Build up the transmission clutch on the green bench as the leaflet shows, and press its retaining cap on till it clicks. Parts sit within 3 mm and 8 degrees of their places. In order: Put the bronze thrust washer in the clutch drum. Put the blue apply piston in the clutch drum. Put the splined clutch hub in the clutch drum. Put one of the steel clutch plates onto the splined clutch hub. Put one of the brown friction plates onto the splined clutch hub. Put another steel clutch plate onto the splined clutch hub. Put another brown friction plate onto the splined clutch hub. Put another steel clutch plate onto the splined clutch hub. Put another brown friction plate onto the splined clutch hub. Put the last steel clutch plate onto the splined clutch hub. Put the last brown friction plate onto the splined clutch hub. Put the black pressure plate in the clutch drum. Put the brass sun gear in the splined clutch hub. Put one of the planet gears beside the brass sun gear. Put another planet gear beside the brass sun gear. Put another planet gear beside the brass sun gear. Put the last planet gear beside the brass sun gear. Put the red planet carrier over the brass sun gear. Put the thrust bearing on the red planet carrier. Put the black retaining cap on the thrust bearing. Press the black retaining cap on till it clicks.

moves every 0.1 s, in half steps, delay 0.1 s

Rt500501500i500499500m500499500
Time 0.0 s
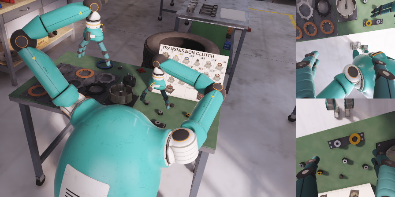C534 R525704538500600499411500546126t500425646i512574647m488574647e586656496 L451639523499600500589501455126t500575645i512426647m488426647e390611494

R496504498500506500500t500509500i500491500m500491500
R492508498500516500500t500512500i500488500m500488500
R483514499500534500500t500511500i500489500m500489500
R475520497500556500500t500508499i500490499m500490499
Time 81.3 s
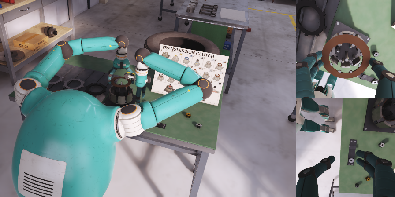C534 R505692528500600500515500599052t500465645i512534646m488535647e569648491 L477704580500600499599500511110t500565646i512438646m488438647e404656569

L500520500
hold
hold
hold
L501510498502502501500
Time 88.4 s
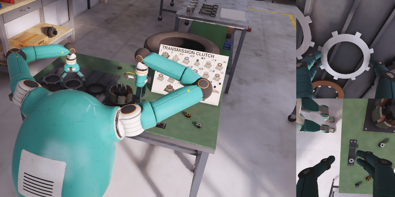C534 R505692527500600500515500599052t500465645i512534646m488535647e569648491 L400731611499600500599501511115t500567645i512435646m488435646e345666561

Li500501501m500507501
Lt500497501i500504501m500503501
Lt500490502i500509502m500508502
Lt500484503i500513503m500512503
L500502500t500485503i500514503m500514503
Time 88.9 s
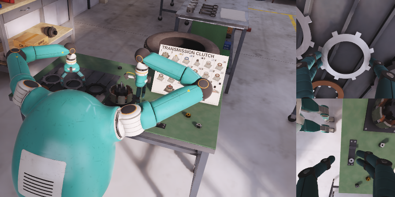C534 R505692527500600500515500599052t500465645i512534646m488535647e569648491 L401731611499600500599501511113t500566646i512436646m488436646e345666561

L500488500i500515502m500515502
L503468499t500486502
L508436497i500513502m500513502
L516410494t500484502
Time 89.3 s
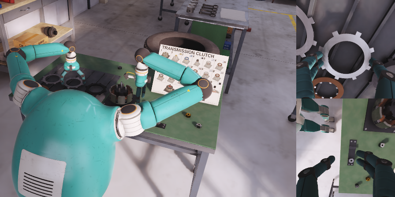C534 R505692528500600500515500599052t500465645i512534646m488535647e569648491 L401726611500600500599500511111t500567646i512438647m488439647e345665561

L535408485
L557418476
L579440468
L591460465
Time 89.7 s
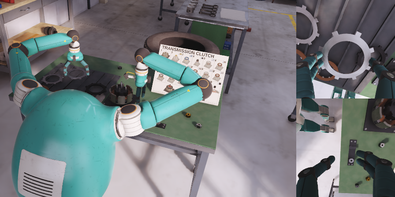C534 R505692527500600500515500599052t500465645i512534646m488535647e569648491 L412707606500600500599500511111t500566646i512437647m488438647e351658563

L599474462e565488525
L600478460498502499500e569486523
L599480457e570488519
L600480460e574490516
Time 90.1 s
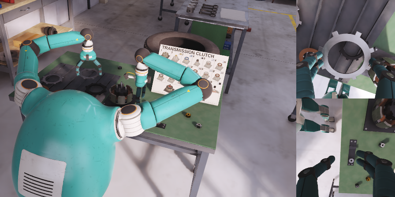C534 R505692527500600500515500599052t500465645i512534646m488535647e569649491 L431702599500600500599500511111t500566646i512437647m488438647e362656567

L600482460e582486513
L600482460e582490509
L600478460e586488504
L598484459e590488500
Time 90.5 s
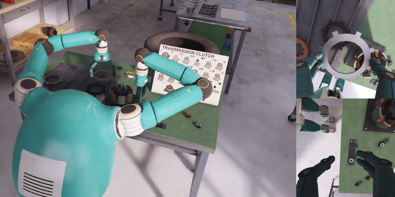C534 R505692527500600500515500599052t500465645i512534646m488535647e569648491 L455698589500600500599500511111t500566646i512437647m488438647e384653570

L595486460
L592496463
L572528472
L550552481
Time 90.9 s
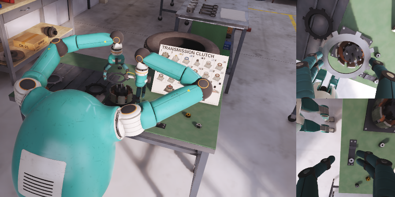C534 R505692527500600500515500599052t500465645i512534646m488535647e569648491 L474698581500600500599500511111t500566646i512437647m488438647e401652569

L524552491
L508536497
L501518498
hold
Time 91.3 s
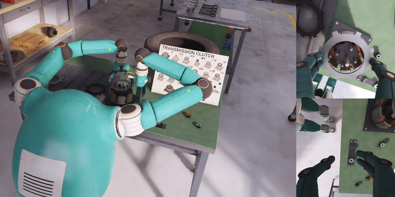C534 R505692528500600500515500599052t500465645i512534646m488535647e569648491 L477706580500600500599500511111t500566646i512437647m488438647e404656569

hold
hold
L501510498
L503520497501504503500
L503524499
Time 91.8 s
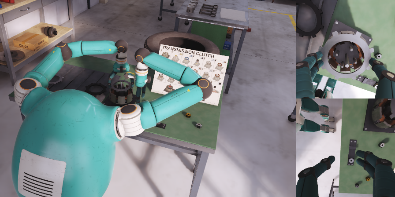C534 R505692527500600500515500599052t500465645i512534646m488535647e569648491 L477707580500600500599500511111t500566646i512437647m488438647e403657569

L502522501
L500514500
L500504500502502501500
L500498500
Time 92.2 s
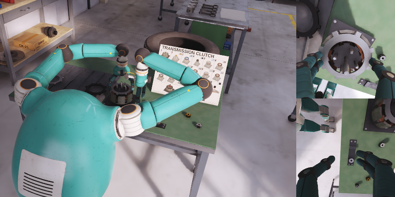C534 R505692527500600500515500599052t500465645i512534646m488535647e569648491 L478712579499600501600501509111t500566646i512437647m488438647e404659569

L500498500500500500500
Lt500488502i500509501m500509501
L500500500t500496501i500503501m500503501
Lt500501500i500499500m500499500
Lt500502500i500498500m500498500
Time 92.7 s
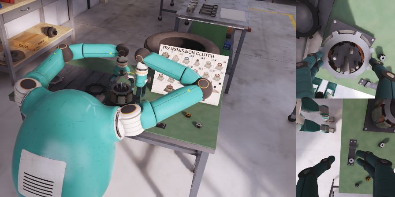C534 R505692527500600500515500599052t500465645i512534646m488535647e569648491 L478712579499600501600501508113t500567645i512437647m488437647e404659569

Lt500503500i500497500m500497500
Lt500504500i500496500m500496500
Lt500507500i500491500m500490500
Lm500492500
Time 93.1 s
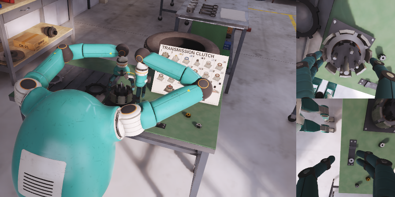C534 R505692527500600500515500599052t500465645i512534646m488535647e569648491 L478712579499600501600501508121t500571645i512432647m488433647e404659569

Lt500503500
hold
hold
hold
L500484500
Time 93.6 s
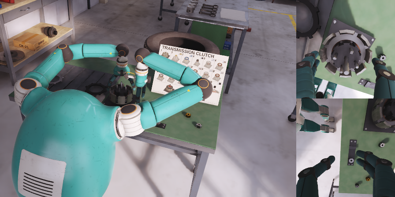C534 R505692527500600500515500599052t500465645i512534646m488535647e569648491 L478712579499600501600501508126t500575645i512426647m488426646e404659569

L500466500
L499440502
L493428501
L473434505
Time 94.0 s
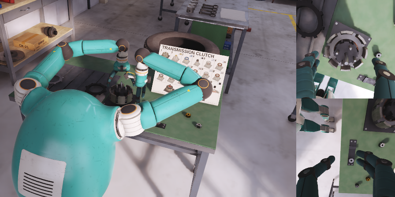C534 R505692527500600500515500599052t500465645i512534646m488535647e569648491 L477700580499600501600501508126t500575645i512426647m488426647e404653568

L450456512
L426484521
L412508524
L403520524
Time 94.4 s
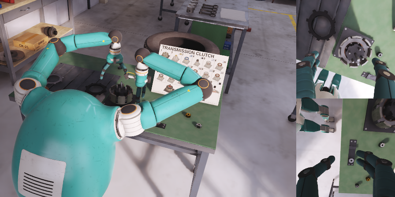C534 R505692527500600500515500599052t500465645i512534646m488535647e569648491 L463696583499600501600501508126t500575645i512426647m488426647e391651570

L401522525500498500500
L398522521
L396522516
L395522509498498499500
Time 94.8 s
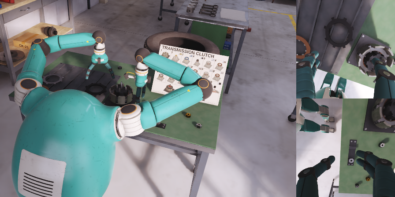C534 R505692527500600500515500599052t500465645i512534646m488535647e569648491 L441701588499600501600501509126t500575645i512426647m488426647e370655569

L396522501e399504471
L396522492e400500463
L395522485e405500457
L397520479
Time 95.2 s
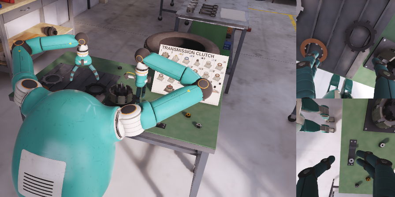C534 R505692527500600500515500599052t500465645i512534646m488535647e569648491 L418705587500600501599500510126t500575645i512426647m488426647e348655561

L399520476
L402522473500498500500
L407520473
L419524476
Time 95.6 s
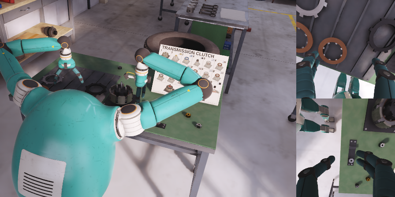C534 R505692527500600500515500599052t500465645i512534646m488535647e569648491 L397710581500600501599500511126t500575645i512426647m488426647e330654548

L438528482
L465530490
L486528498
L496518498
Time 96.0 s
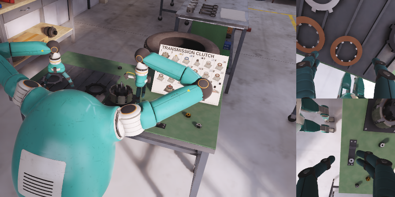C534 R505692527500600500515500599052t500465645i512534646m488535647e569648491 L389715578500600500599500511126t500575645i512426647m488426647e324653541

L500506500
hold
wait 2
L501510498
L502524496
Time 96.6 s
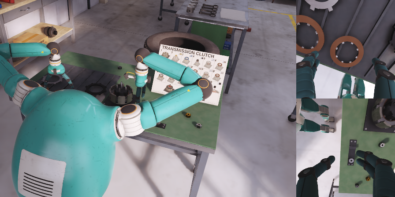C534 R505692527500600500515500599052t500465645i512534646m488535647e569648491 L388717578500600500599500511126t500575645i512426647m488426647e324654541

L502542495499500502500
L504552495
L503550497
L501536498
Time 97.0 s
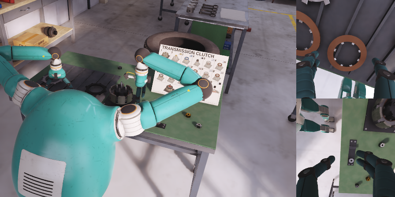C534 R505692527500600500515500599052t500465645i512534646m488535647e569648491 L389726577499600500599501511126t500575645i512426647m488426647e324657542

L500524500
L500516500
L500508500
hold
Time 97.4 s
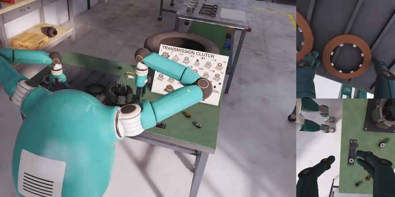C534 R505692527500600500515500599052t500465645i512534646m488535647e569648491 L389731577499600500599501511126t500575645i512426647m488426646e324659543

hold
Lt500494500i500505500m500505500
hold
Li500505500m500506500
L500502500t500495500i500506500m500506500
Li500506500m500506500
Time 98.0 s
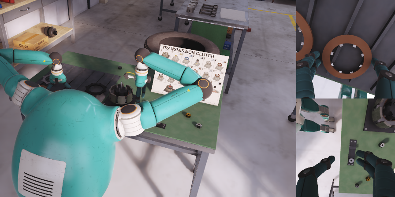C534 R505692527500600500515500599052t500465645i512534646m488535647e569648491 L389731577499600500599501511123t500570645i512430646m488430646e324659543

Lt500496501i500506501m500507501
Lt500496501i500507501m500507501
Li500507501m500507501
Lt500496500
Lt500496500i500506500m500507500
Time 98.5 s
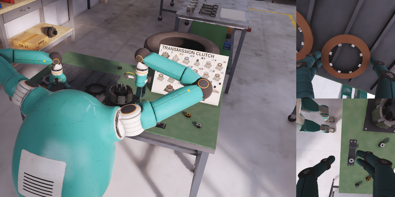C534 R505692527500600500515500599052t500465645i512534646m488535647e569648491 L389731577499600500599501511113t500567645i512436646m488437646e324659543

Lt500498501i500503501m500504501
Lt500493503i500507502m500507502
Lt500486504i500511503m500511503
Lt500485503i500512503m500512503
L500496500t500485502i500513502m500513502
L500482500
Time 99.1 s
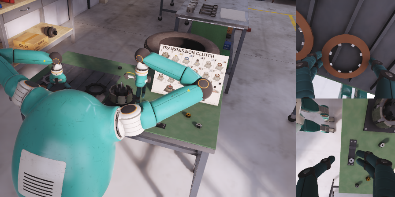C534 R505692527500600500515500599052t500465645i512534646m488535647e569648491 L389730577499600500599501511111t500565646i512437647m488438647e324659543

L511460501e506482501
L529438500
L552434502
L575446504
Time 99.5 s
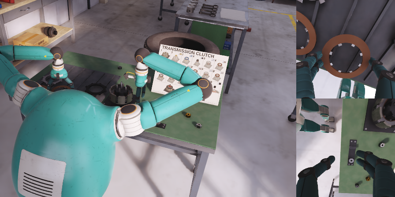C534 R505692527500600500515500599052t500465645i512534646m488535647e569648491 L395719577500600500599500511110t500565646i512438647m488438647e328656546

L589456503498500499500
L596460502
L598460501
L600462502e584492552
